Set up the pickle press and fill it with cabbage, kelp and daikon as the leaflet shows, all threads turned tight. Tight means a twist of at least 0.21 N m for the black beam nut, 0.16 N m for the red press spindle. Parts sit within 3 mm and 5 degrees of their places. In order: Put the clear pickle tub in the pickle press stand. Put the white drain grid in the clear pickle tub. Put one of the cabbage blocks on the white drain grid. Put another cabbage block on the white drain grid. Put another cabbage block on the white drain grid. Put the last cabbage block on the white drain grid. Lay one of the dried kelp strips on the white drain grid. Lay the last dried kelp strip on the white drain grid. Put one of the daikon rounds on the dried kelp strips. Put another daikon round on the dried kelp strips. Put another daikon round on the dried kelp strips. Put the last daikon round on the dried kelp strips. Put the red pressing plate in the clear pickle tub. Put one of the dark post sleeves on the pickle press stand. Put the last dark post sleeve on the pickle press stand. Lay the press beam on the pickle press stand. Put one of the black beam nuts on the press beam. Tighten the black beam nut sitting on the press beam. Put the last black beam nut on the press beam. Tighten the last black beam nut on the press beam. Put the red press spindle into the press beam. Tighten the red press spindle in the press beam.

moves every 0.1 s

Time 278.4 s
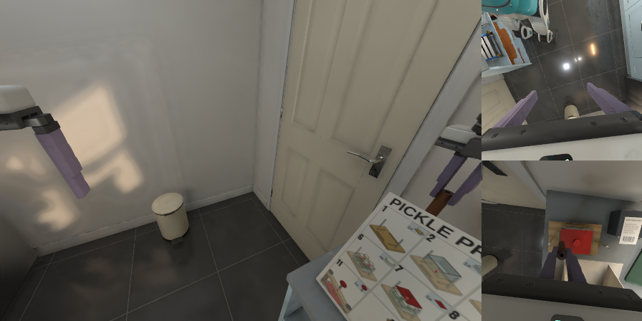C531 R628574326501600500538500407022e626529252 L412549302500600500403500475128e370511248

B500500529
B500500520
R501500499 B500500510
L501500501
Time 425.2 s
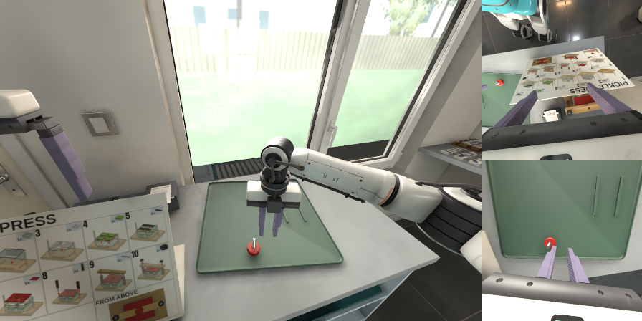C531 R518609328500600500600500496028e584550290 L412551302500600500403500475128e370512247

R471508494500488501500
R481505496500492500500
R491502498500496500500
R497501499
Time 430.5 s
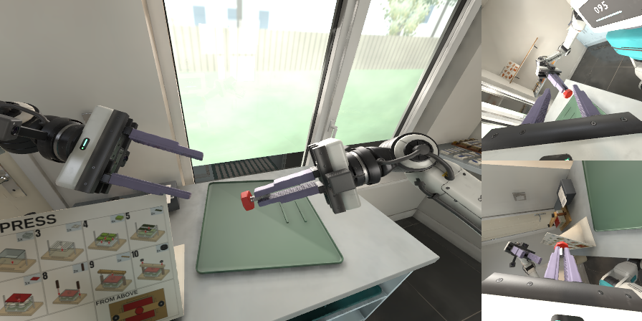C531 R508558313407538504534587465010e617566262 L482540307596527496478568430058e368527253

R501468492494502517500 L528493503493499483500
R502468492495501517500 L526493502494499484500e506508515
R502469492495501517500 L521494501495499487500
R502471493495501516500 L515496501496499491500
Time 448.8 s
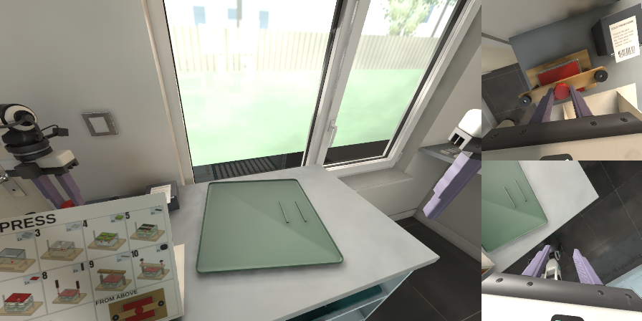C531 R590557294499600500586501449060e630523240 L371593342500600500600500502041e375527267

L500500502500555500500e502497502
L500500501500555500500
L500501501500555500500
L500501501500555500500
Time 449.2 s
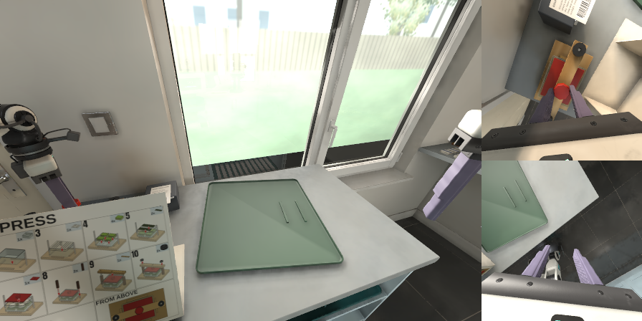C531 R590557294499600500586501449060e630523240 L371593342500600500568500427041e375527267

L500500501500555500500
L500500501500556500500
L501501501500556500500
L501500501500555500500
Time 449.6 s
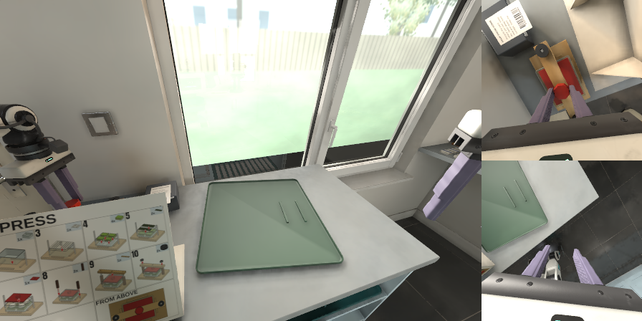C531 R590557294499600500586501449060e630523240 L371593342500600500491500400041e375528267

L501500501500555500500e501499501
L501500501500555500500
L500500500500555500500
L500500500500551500500
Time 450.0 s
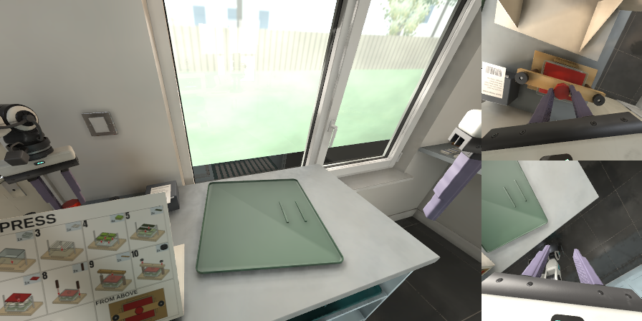C531 R590557294499600500586501449060e630523240 L371593342500600500420500440041e375528267

L500500500500532500500
hold
L500500500500502500500
hold
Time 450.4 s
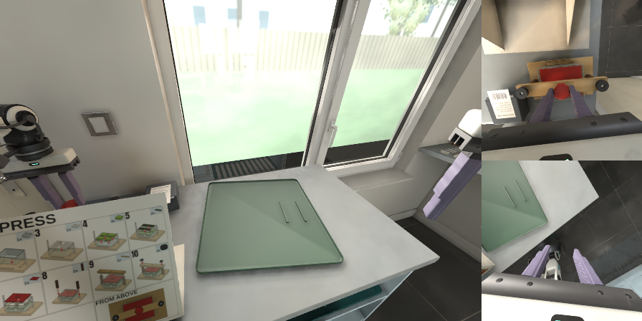C531 R590557294499600500586501449060e630523240 L371593342500600500406500465041e375529267

hold
L500500500500500500511
hold
hold
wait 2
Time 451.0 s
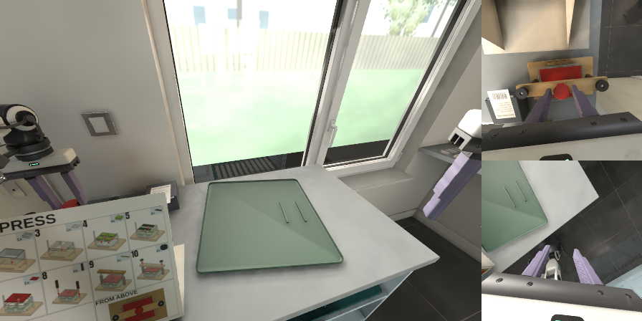C531 R590557294499600500586501449060e630523240 L371593342500600500406500465052e375529267

hold
L500500500500496500500
L500500500500477500500
L500500500500456500500e501495500
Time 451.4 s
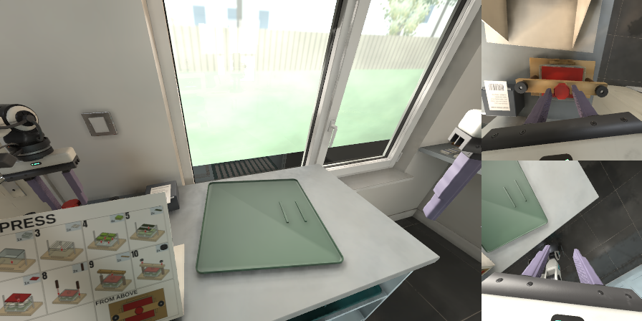C531 R590557294499600500586501449060e630523240 L371593342500600500418500443052e375529268

L500500500500447500500
L500500500500445500500
L500501500500445500500
L500500500500445500500
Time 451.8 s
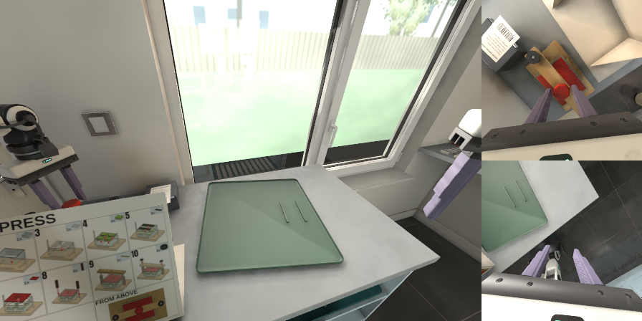C531 R590557294499600500586501449060e630523240 L371593342500600500486500401052e376528267

L500500500500445500500
L500500500500445500500
L500500500500445500500
L500500500500445500500e500496499
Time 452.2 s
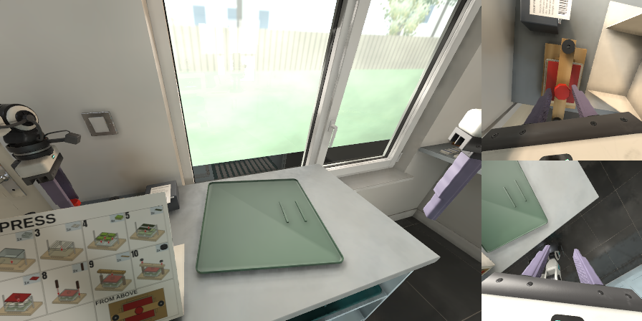C531 R590557294499600500586501449060e630523240 L371593342500600500564500424052e375528267

L500500500500445500500
L500500500500445500500
L500500500500445500500
L500500500500445501500
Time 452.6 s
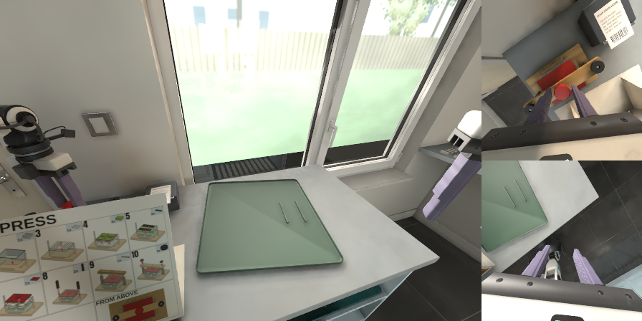C531 R590557294499600500586501449060e630523240 L371593342500600500600500497052e376527267

L500500500500445501500e501496499
L500500500500445500500
L500499500500445500500
L499500500500445500500
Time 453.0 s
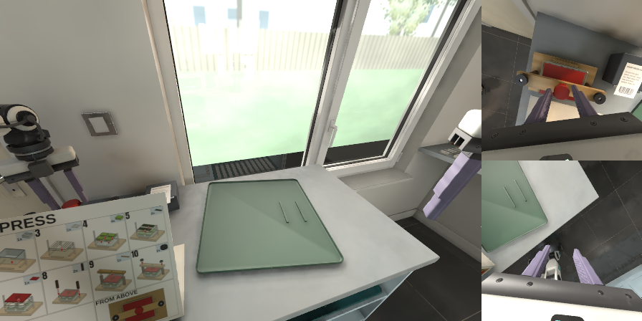C531 R590557294499600500586501449060e630523240 L371593342500600500569500572052e376526267

L500500500500445500500
L500500500500445500500e501496500
L500500500500445500500
L500500500500445500500
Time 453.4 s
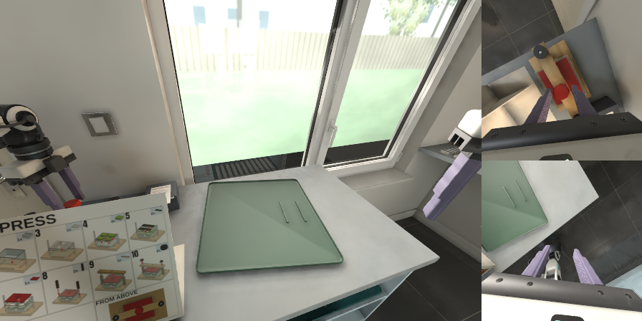C531 R590557294499600500586501449060e630523240 L371593342500600500493500600052e376525267

L500500500500445500500
L500500500500445500500
L500500500500445500500
L500500500499449500500e503495501
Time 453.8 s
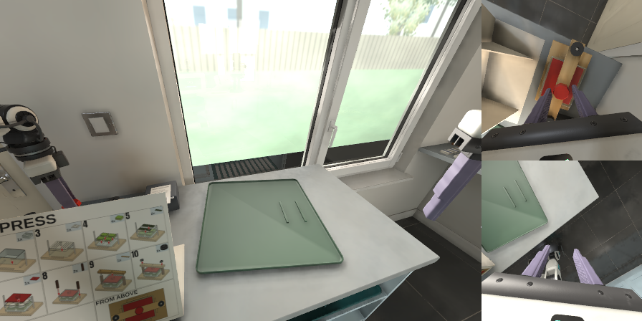C531 R590557294499600500586501449060e630523240 L371593342500600500422500562052e376525267

L500500500499465500500
L500500500500483500500
L500501499500494500500
L500500500
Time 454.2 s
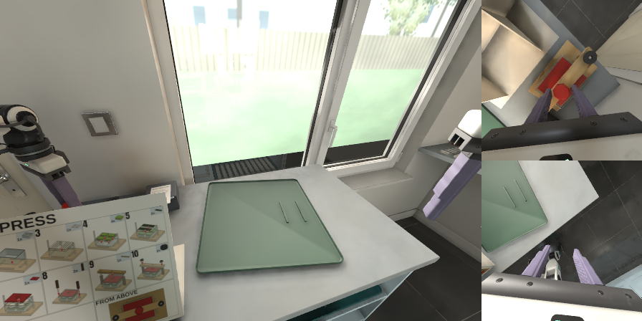C531 R590557294499600500586501449060e630523240 L371593342500600500409500541052e377523268

hold
L501500500500501500478
hold
hold
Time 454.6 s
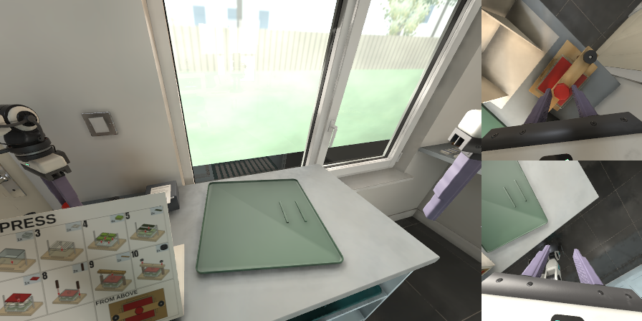C531 R590557294499600500586501449060e630523240 L371593342500600500409500542052e377523268

hold
hold
hold
L500500500500503500500
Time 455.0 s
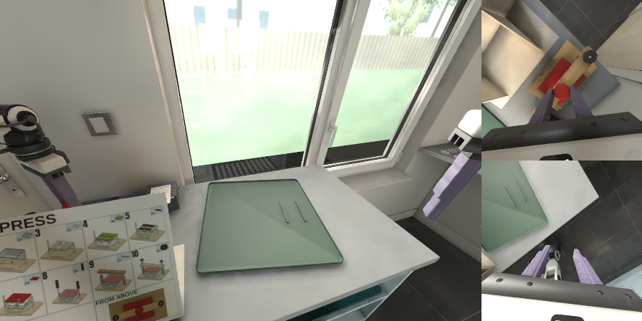C531 R590557294499600500586501449060e630523240 L371593342500600500409500542041e377523268

L500500500500521500500
L500500500500542500500
L499500500500551500500
L499500500500552500500
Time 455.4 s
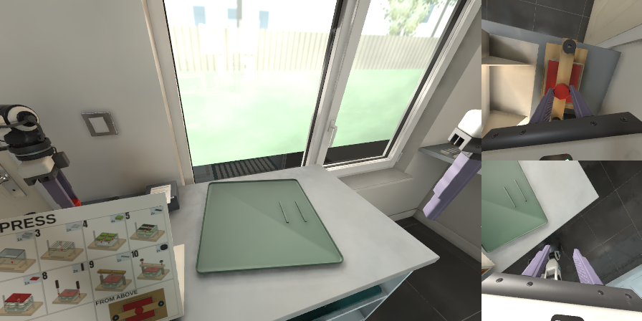C531 R590557294499600500586501449060e630523240 L371593342500600500450500587041e376524268

L499500500500552500500
L499500501500552500500
L499500501500552500500e501498500
L499500501500552500500
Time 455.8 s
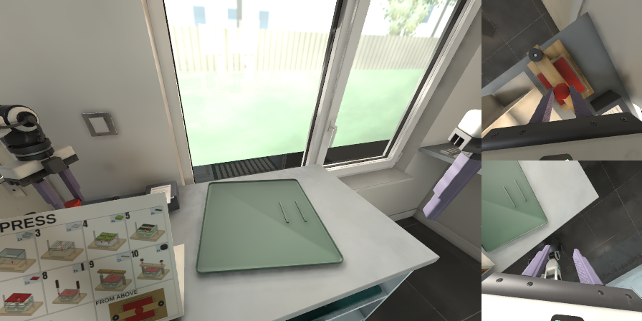C531 R590557294499600500586501449060e630523240 L371593342500600500527500596041e376525267

L499500501500553500500
L499500501500553500500
L499500501500552500500
L499500501500552500500
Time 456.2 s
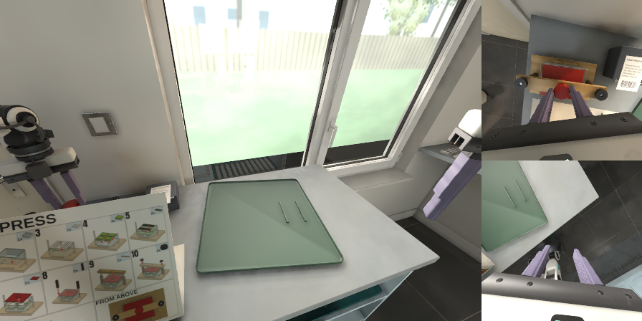C531 R590557294499600500586501449060e630523240 L371593342500600500588500548041e375526267

L499500501500552500500
L500500501500552500500
L500500502500552500500e501499501
L500500502500553500500
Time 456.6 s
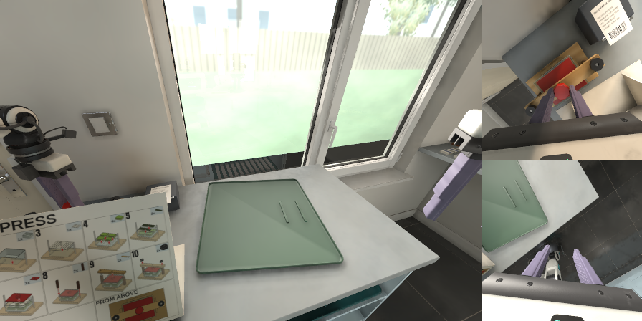C531 R590557294499600500586501449060e630523240 L371594342500600500596500471041e375527267

L500500501500553500500
L500500501500552500500
L500500501500552500500
L500500501500553500500
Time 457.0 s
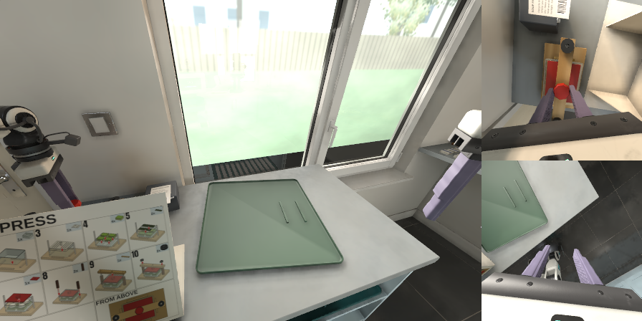C531 R590557294499600500586501449060e630523240 L371594342500600500546500411041e375528267

L501500501500553500500e501499502
L501500501500552500500
L501500501500552500500
L501500501500552500500
